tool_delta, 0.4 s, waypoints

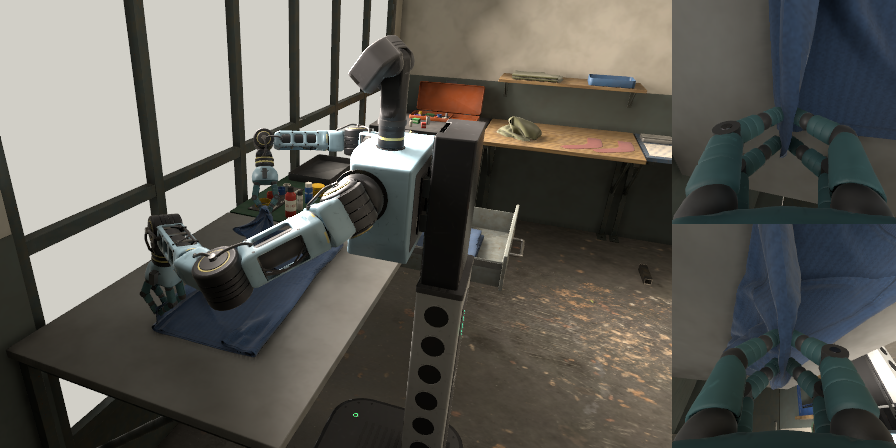R -206 624 1521, 7 89 -45, 99 -2 12, 0, tips 19 -7 132, 19 8 133, -19 7 133, -19 -9 133. L -411 714 1088, -15 99 6, 93 16 -33, 0, tips 19 9 128, 19 -6 128, -19 -8 128, -19 8 128. Base. Camera 1512, 1 40 91, 100 -3 0

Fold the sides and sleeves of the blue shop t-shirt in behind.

R496503498500481496501t500532478i500456463m500457462r500543464 L495499499501500500500t500478487i500531476m500534475r500467475 B500500500
